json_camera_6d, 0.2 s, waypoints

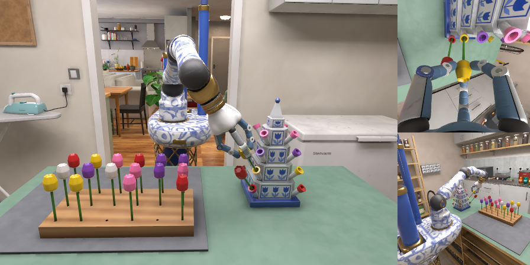R 126 51 687, 55 77 33, 79 -35 -50, 29, tips 0 -23 146, 20 11 146, -19 11 146. Base. Camera 452, 1 -96 -28
{"arm": {"position": [0.126, 0.051, 0.687], "rotation": [0.268, -0.538, 0.799, 0.791, -0.350, -0.501], "gripper": 0.029, "thumb": [0.000, -0.023, 0.146], "index": [0.020, 0.011, 0.146], "middle": [-0.019, 0.011, 0.146]}, "base": [0.000, 0.000, 0.000]}

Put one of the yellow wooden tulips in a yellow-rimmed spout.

{"arm": {"position": [0.121, 0.043, 0.684], "rotation": [0.268, -0.538, 0.799, 0.791, -0.350, -0.501], "gripper": 0.031, "thumb": [0.000, -0.025, 0.146], "index": [0.020, 0.011, 0.146], "middle": [-0.019, 0.011, 0.146]}, "base": [0.000, 0.000, 0.000]}
